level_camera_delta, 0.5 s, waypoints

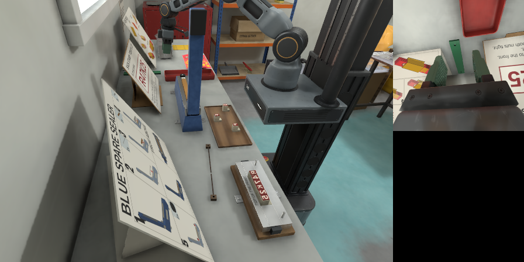R -148 372 1194, -12 99 -2, 19 0 -98, 50. Base. Camera 511, 2 61 79, 100 -3 0

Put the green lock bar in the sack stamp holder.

R436568508498502509500 B500500500
